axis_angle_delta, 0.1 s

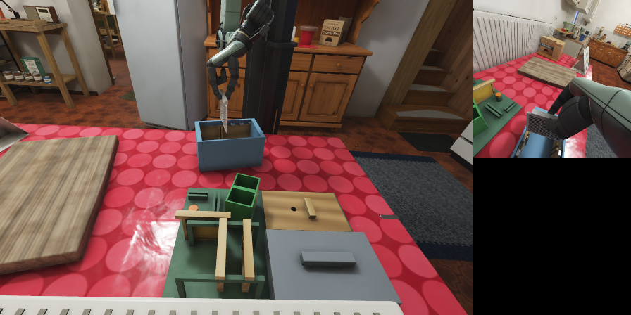R 275 289 272, 10 30 -95, 93 -36 -2, 0, tips 19 44 148, 22 70 150, 8 54 76, -14 52 67. Base. Camera 600 904 539, -43 -67 -60, -86 50 5

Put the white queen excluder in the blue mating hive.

position: -0.5 -0.6 -2.4; rotation: -0.55 0.56 0.62 0.5; thumb: 0.2 1.3 -0.4; index: 0.2 -1.3 -0.5; middle: 0.0 0.0 0.0; ring: 0.0 0.0 0.0
base: 0.0 0.0 0.0
